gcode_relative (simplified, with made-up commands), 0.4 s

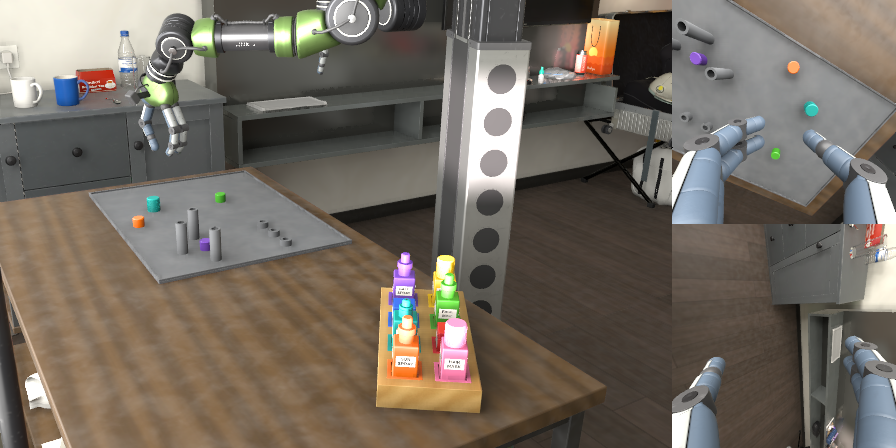R 226 -540 275, 26 -58 -77, 31 -71 63, 126, tips 0 -75 146, 12 74 147, -12 74 147. L 596 96 165, -3 2 -100, 72 -69 -4, 41, tips 0 29 145, 12 -29 147, -12 -29 147. Base. Camera 430 1627 574, -12 -92 -36, -99 12 2

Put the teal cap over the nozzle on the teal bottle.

T1 G91 G1 X-0.2 Y-0.7 Z-0.3
T2 G91 G1 X23.5 Y-25.6 Z-23.0 A0.0 B0.0 C7.7 S41.1
